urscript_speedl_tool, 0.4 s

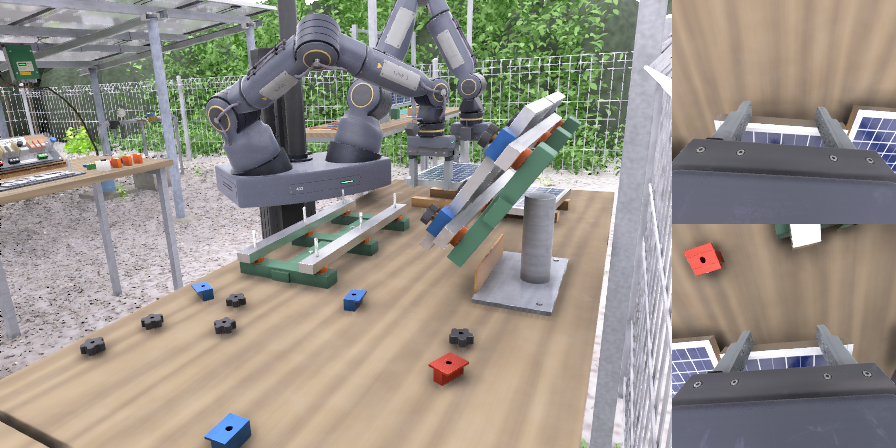R 225 277 1238, -1 100 -2, -81 0 59, 80. L 383 274 1457, 1 100 2, 81 0 -59, 80. Base. Camera 362, -2 29 96, 100 5 0

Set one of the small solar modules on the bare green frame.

speedl(in_tool([0.123, 0.095, -0.066, 0.00, 0.00, 0.53]), a=5) # right
rq_move(70) # right
speedl(in_tool([-0.138, 0.034, -0.066, 0.01, 0.00, 0.52]), a=5) # left
rq_move(70) # left
set_base([0.000, 0.000, 0.000])
